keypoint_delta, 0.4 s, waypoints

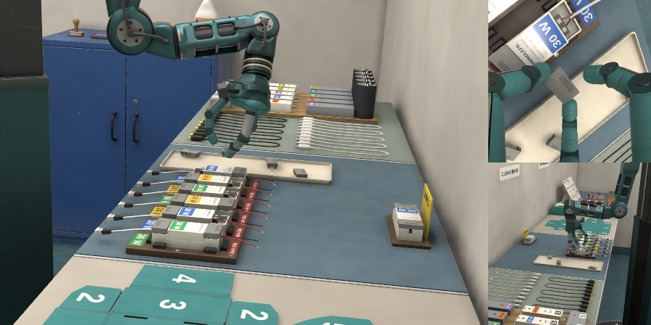R -17 381 1409, -36 93 7, -31 -19 93, 42, tips 0 -31 152, 22 13 150, -27 15 152. Base. Camera 462, 1 28 96, 100 -5 0

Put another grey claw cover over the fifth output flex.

R445513465495497508500503479t500504499i500500500m506497498 B499500500
